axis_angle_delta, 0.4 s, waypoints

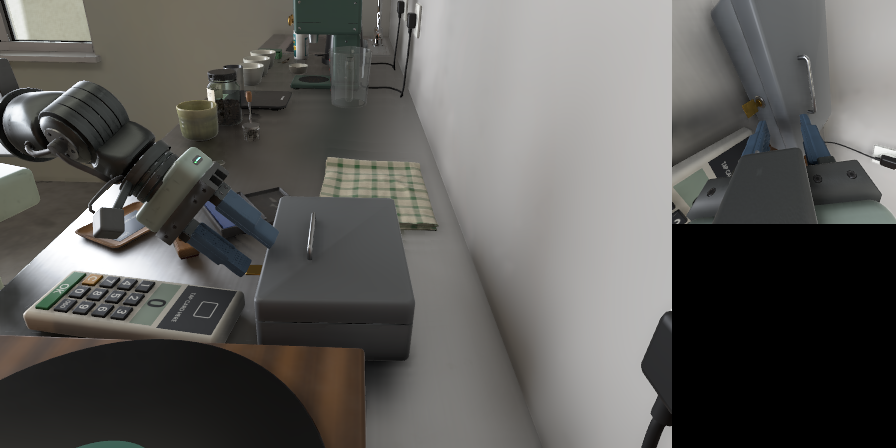R 871 -74 82, 74 19 -64, 63 14 77, 45. Camera 1125 -487 380, -30 82 -48, 94 35 1

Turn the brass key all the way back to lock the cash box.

position: -2.2 1.4 0.7; rotation: 0.10 0.09 -0.99 26.9
